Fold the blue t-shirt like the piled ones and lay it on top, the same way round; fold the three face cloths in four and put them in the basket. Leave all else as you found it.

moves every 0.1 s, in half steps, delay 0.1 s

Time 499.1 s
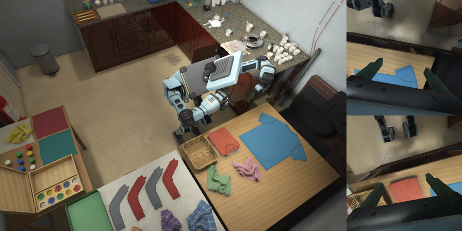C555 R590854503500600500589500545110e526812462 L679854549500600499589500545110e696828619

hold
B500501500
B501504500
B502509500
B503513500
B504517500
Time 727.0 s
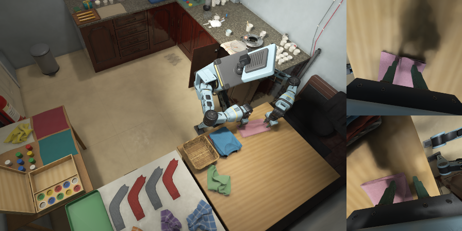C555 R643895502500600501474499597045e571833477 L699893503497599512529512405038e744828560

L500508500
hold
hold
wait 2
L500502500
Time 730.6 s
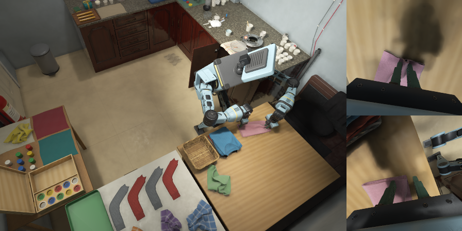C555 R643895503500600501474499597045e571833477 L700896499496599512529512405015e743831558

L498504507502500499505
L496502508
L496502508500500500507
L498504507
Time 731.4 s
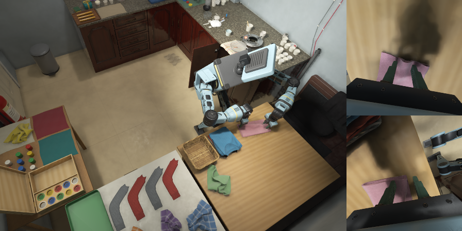C555 R643895503500600501474499597045e571833477 L699896502497599511529511405037e744831559

hold
L498504505
hold
hold
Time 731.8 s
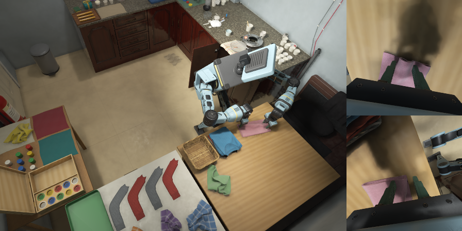C555 R643895502500600501474499597045e571833477 L699896503497599511529512405043e745830559

hold
R500498500 L501502502
R500494500498502501497 L501498502501500502497
R500490500497504499500 L501496502
R501488502499506498500 L501494502
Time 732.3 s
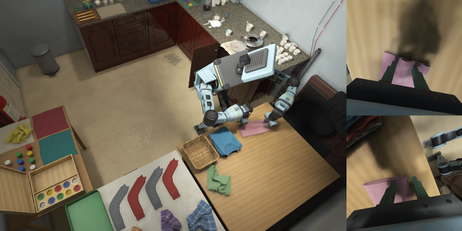C555 R643894503500600500475500597042e571833477 L699895503497599511529512405040e745830560

R500486500500506500500 L498490501500500500500
R500484500500508500500 L498486501
R500484500500508500500 L500484500498500501500
R500482500500510500500 L499484498
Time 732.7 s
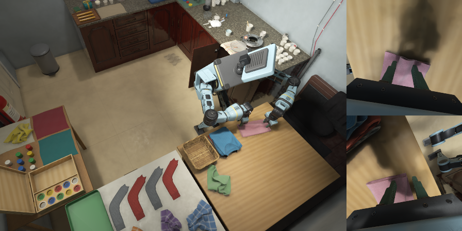C555 R643891503500600500480500598042e571832478 L699893504497599511529512405040e745830560

R500482500500510500500 L499482498497500499500
R500486500500512500497 L500480500497500499500
R500492500500518500500e498486501 L503480501
R500496500500524500500e498488501 L503482501498498501500
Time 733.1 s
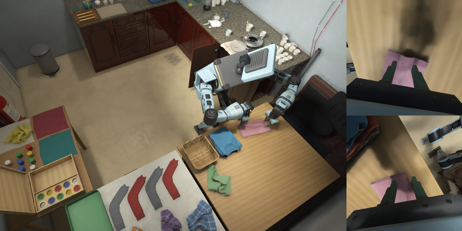C555 R643888503500600500489500599039e571830478 L699889503497600509529510405040e746828561

R501498497502528499500 L503482501497496499500
R501500497502532499500 L504480505497496499497
R501500496502532499500 L505480507497496499500
R501498496501532497497 L505480509
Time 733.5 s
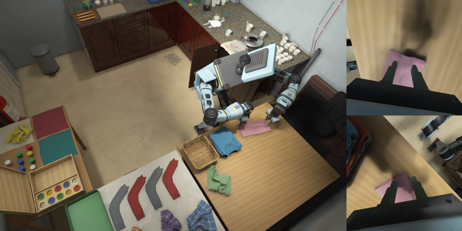C555 R643887502501600501511499599039e570829478 L700885504497600507531508405037e747826562

R501498496501534497497 L509480512498496501500
R502500493502534499500 L511480513498496501500
R503500490502532499500 L512480515499496498500
R501500491502532499500 L512480517499496498500
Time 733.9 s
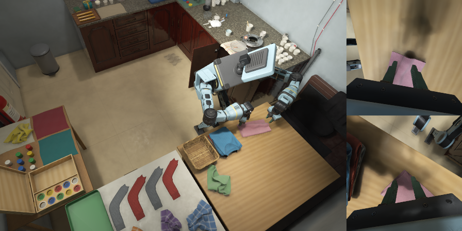C555 R644887501502600501535498593036e569829478 L702881507497600506534506406037e749824566

R500500489502534499500 L514480520497496499500e513484523
R502500489502534499500 L516480522498496501497
R502498489502532499500e494492500 L519480523498496501500
R502498489502532499497 L519480523499496498500
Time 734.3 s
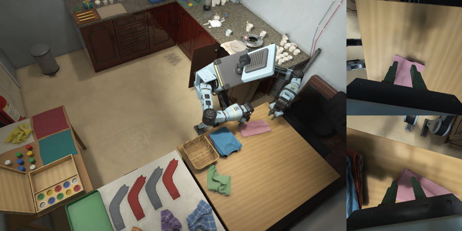C555 R644887498503600502558496582036e568830478 L705876511498600504537505407034e752821570

R502498487499532498500 L520480525499496498500
R503500486499532498500 L518480527498496501500
R503500486502534499500 L522480530498496501500
R503500484502534499500 L524478530499496498497
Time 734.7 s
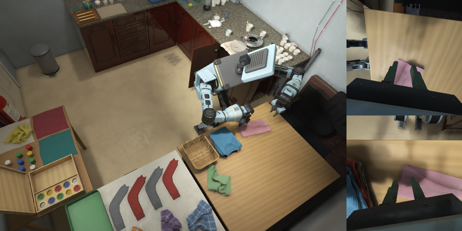C555 R645887496505600502576495565033e567829478 L709872517498600503539503408034e755819577

R503500484502532499500 L524480530499496498500
R503500484502530499500 L522482530497496499500e513488536
R503500486501528497500 L521482529
R503500486501524497497 L518484525500496500500
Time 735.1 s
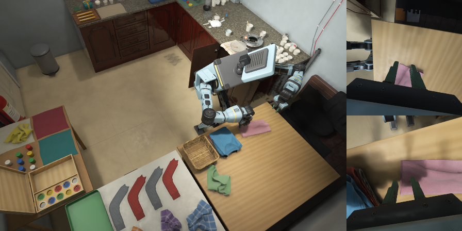C555 R645887492506600502589494545033e567829478 L714868524499600501542501409031e759818585

R502500487500520500500 L516488522
R500500489500516500500 L515490518500498500500
R502500493500512500500 L512492515
R501500496500510500500 L508494510
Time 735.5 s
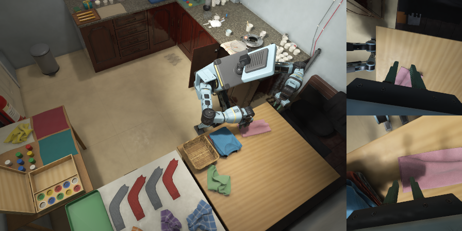C555 R646887490507600501595493532030e566829478 L717865528499600501544501410031e761817591

R501500497 L504496505
hold
hold
hold
R502504499501500497500
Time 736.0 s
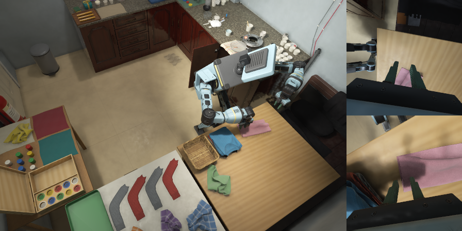C555 R646887489507600501596493529030e566829478 L718864529499600501544501410031e761817593

R504512499503502497503
R506518498502504495500
R508522497502504495500
R506522498502504493500e494508500
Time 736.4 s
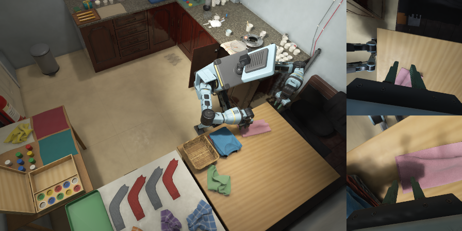C555 R647890489510599503596490527033e566831478 L718864529499600501544501410031e761817593

R503524497502504493500
R502524499
R502524499501502497500
R502520499
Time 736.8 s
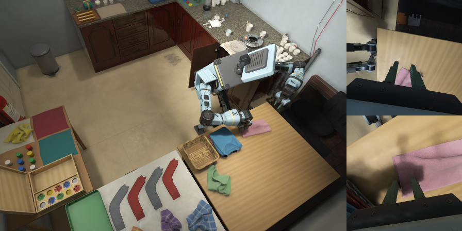C555 R647895489513599504596486525033e564834478 L718864529499600501544501410031e761817593

R500514500
R500508500
hold
hold
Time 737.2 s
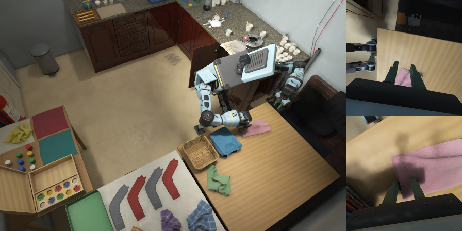C555 R648898488514599504596486524033e564836478 L718864529499600501544501410031e761817593

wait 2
R500502500
R500504500
R500506500
R500506500
R501506502
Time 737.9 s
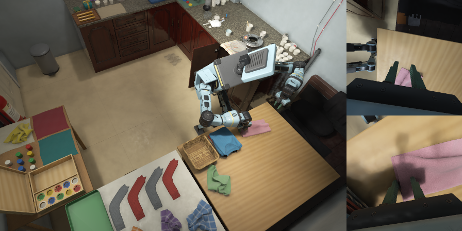C555 R648898488514599504596486524033e564836478 L718864529499600501544501410031e761817593

R501506502
R500506500
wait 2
R503506501500500500494
hold
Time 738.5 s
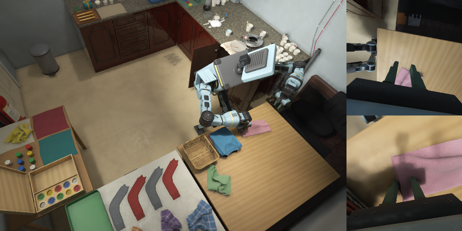C555 R648899488514599503596486524033e564836478 L718864529499600501544501410031e761817593

R504504501502500499494
R505504502
R505504502500500500497
R505504502
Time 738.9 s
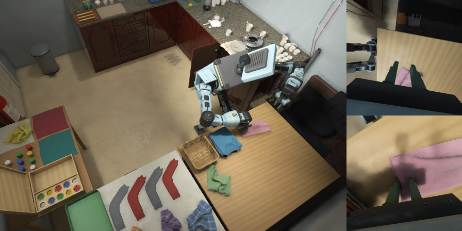C555 R649899489514599504596485524021e565836478 L718864529499600501544501410031e761817593

R505504502501500502494 L500500500
R505504502
R505504502500500500497
R505504502
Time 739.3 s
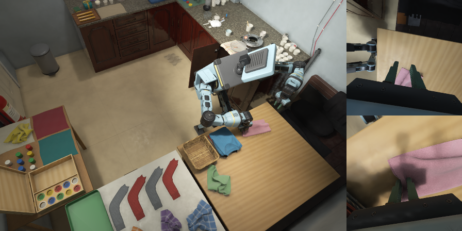C555 R650899489513599504596486524013e566836477 L718864529499600501544501410031e761817593

R505504502502500499495
R506504500
R504504501500500500494
R503504501500500500494
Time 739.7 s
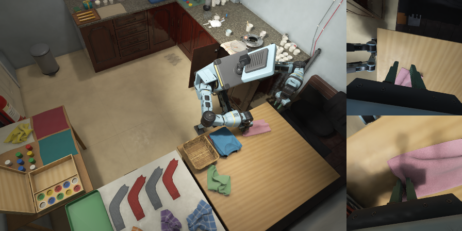C555 R651899489514599504596486524009e567836477 L718864529499600501544501410031e761817593

R501506502500500500495
R501506502500500500495
R500504500500500500495
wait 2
R504494501
R510486503499500503500
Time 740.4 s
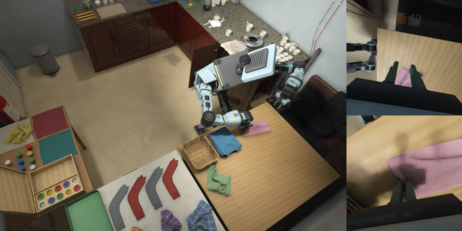C555 R651899489514599504596486524009e567837477 L718864529499600501544501410031e761817593

R517474505499500504500
R521462505498500507500
R521450505498498507500
R522444507498498507500
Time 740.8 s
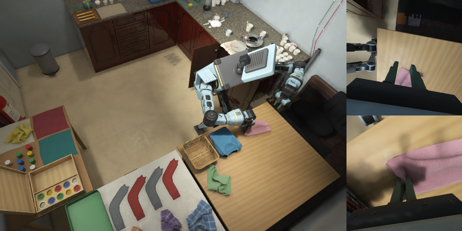C555 R654893490511599503596489524009e572834477 L718864529499600501544501410031e761817593

R519440506498500507500
R514438503499500509500e530460506
R510438503498498507500e522456507
R505438502498498507500
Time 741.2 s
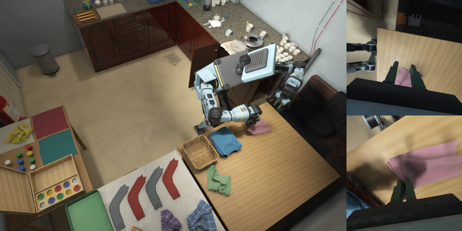C555 R658880491505600502597494525009e579826478 L718864529499600501544501410031e761817593

R498438501
R497434499499498503500
R495434498499496503500
R493436498499496504500
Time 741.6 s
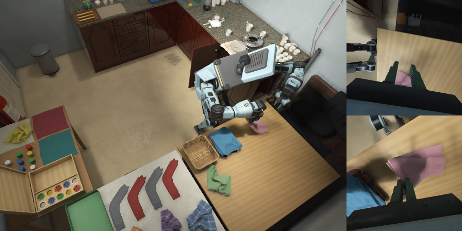C555 R658866491502600501597498526009e581818480 L718864529499600501544501410031e761817593

R491436499
R490436497499498503500e500462511
R489438498499496503500
R487440498501494502500
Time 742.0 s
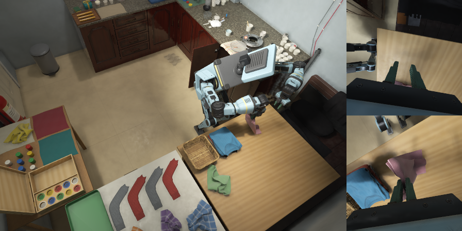C555 R656852490500600500596500528009e581811482 L718864529499600501544501410031e761817593

R486448497
R486456497500496500500
R489468498
R491476499
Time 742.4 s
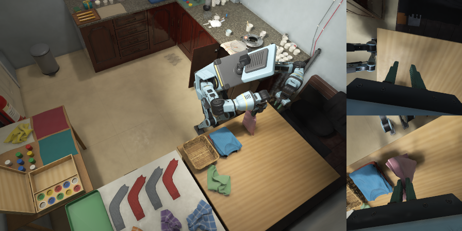C555 R654841490500600500595500531009e580806483 L718864529499600501544501410031e761817593

R496488499
hold
hold
R500500500
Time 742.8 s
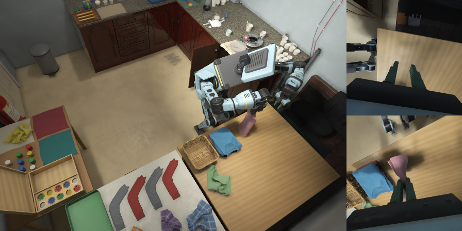C555 R652838490500600500595500531009e579805484 L718864529499600501544501410031e761817593

hold
hold
hold
hold
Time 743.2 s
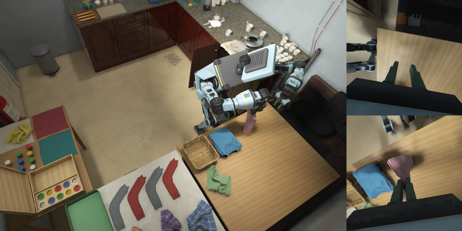C555 R652838490500600500595500531009e579805484 L718864529499600501544501410031e761817593

hold
hold
hold
hold
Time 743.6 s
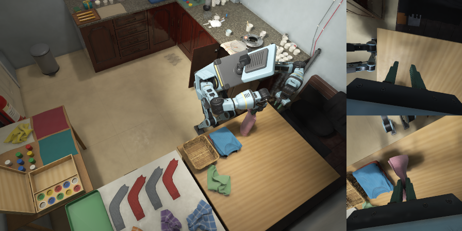C555 R652838490500600500595500531009e579805484 L718864529499600501544501410031e761817593

hold
hold
hold
hold
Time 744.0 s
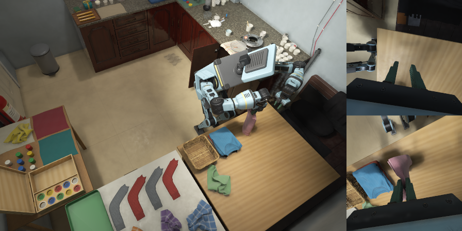C555 R652838490500600500595500531009e579805484 L718864529499600501544501410031e761817593

hold
hold
hold
hold
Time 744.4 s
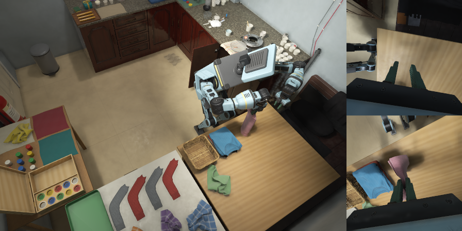C555 R652838490500600500595500531009e579805484 L718864529499600501544501410031e761817593

hold
hold
hold
hold
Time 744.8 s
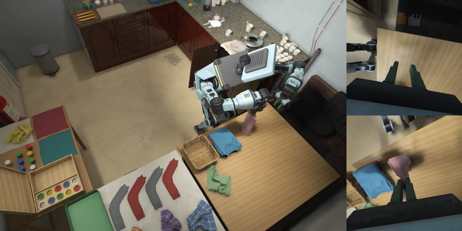C555 R652838490500600500595500531009e579805484 L718864529499600501544501410031e761817593

hold
L496502501497498503506
L494504500493496509512
L490506502490496514500
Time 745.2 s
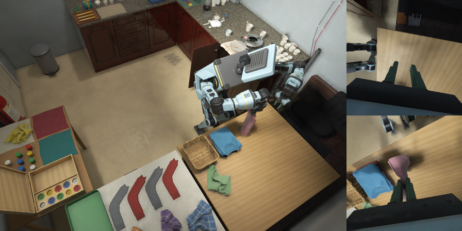C555 R652838490500600500595500531009e579805484 L718864529498600500544501410037e762818593

L486508503488494519506
L484510504486494524500
L484510504484494525506
L482510504484492525500
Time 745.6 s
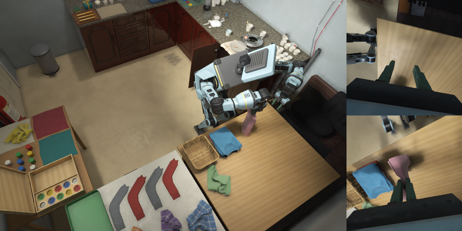C555 R652838490500600500595500531009e579805484 L715866530485598491548499412049e764822600

L482510502484492525506
L482510502484494525500
L484510504486494524506
L484510504486492526500
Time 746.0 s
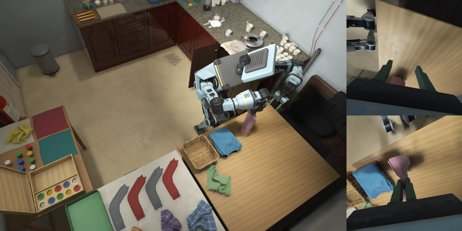C555 R652838490500600500595500531009e579805484 L711868530468592478553498415061e766828610

L482510504484492527506
L484510504484494525500
L484510504487494522506
L488508502489496517500
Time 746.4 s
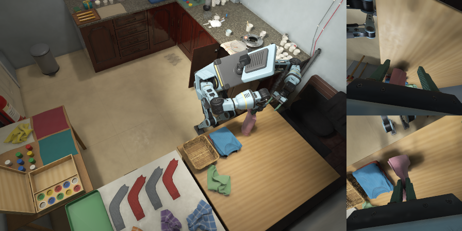C555 R652838490500600500595500531009e579805484 L707870531453581466557499418073e767833620

L492504501491496512500
L496502501
hold
hold
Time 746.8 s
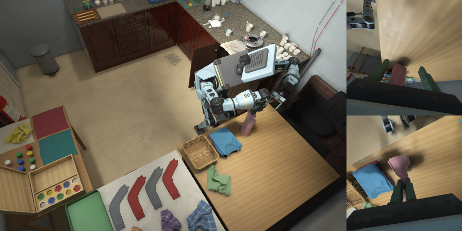C555 R652838490500600500595500531009e579805484 L706871531447574459560499420079e766835624

hold
R495500498500496500500 L503500501502502499500
R490500495500494500500 L505498502
R485500493500492500500 L508496504503502497500
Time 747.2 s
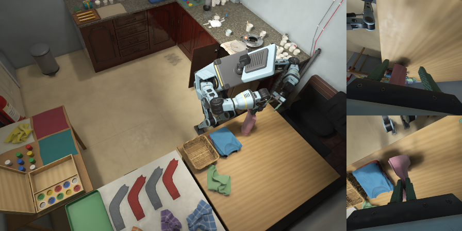C555 R652838489500600500594500533009e579805484 L706871532447575460559500419079e766835624

R482500492500490500500 L512496504502502495500
R482502492500488500500 L515494505504502494500
R482502492500486500500 L515494507506502493500
R483502494500484500500e480500499 L516494509506504493500e501488497
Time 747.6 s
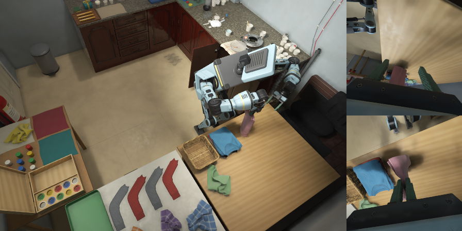C555 R648838488500600500592500540009e576806483 L709870533449578463558500419079e766834624

R486504492500484500500 L519494510505504492500
R494506496500484500500 L521492510505504492500
R503512501500486500500 L523492511507504491500
R515518507500490500500 L523492511507504491500
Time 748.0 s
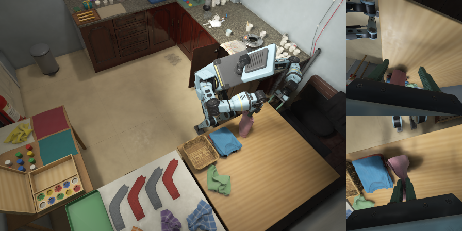C555 R646839486500600500586500551009e573807483 L713869535453582468556500417079e766832624

R526522512500494500500 L523492511507506491500
R531526516500494500500 L522492509505506492500
R534530517500494500500 L520492508505504490500
R533530516 L515492507505504492500
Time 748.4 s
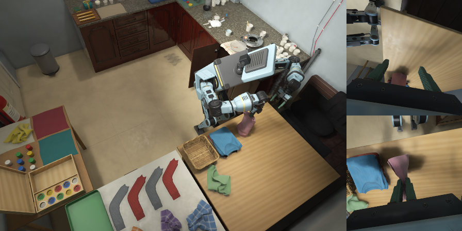C555 R651844489500600500583500555009e577809482 L718867537457586474553500415079e766831624

R531528514 L513494506504504492500
R529528515 L511494507504504494500
R529528515499502498500 L510494505504502494500
R528526513 L510494505502502495500
